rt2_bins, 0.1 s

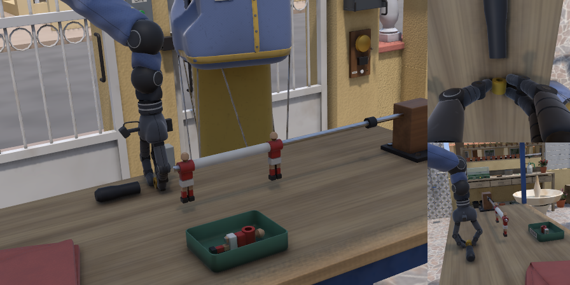R 824 -337 823, 2 1 -100, -97 -26 -2, 25, tips 0 -24 176, 15 24 178, -15 24 178. Camera 2247 -328 1378, -95 9 -31, 12 99 -7

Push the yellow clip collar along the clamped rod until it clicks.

0 128 128 129 128 128 128 242 128 131 127 128 126 127 128 126 127
